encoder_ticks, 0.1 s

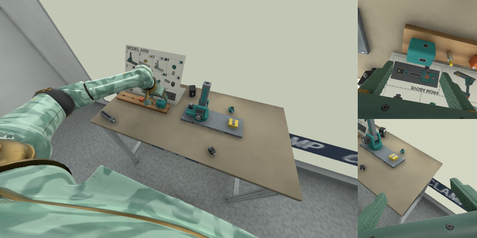R joints 143 18 98 127 31 133 122, 290 -471 353, 77 40 -50, 61 -69 38, 110. L joints 60 53 -64 94 75 -79 -117, 572 321 115, 45 -1 -89, 1 100 -1, 81. Torso joints 370. Base. Head 21 52. Camera 125 27 580, 57 22 -79, 36 -93 0
3671,2253,3160,3488,2406,3559,3438,110,2735,2650,1318,3123,2907,1146,716,81,370,0,0,2048,2287,2640

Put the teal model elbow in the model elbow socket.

3671,2253,3160,3488,2406,3559,3438,110,2719,2638,1314,3100,2884,1173,702,81,370,0,0,2048,2287,2640
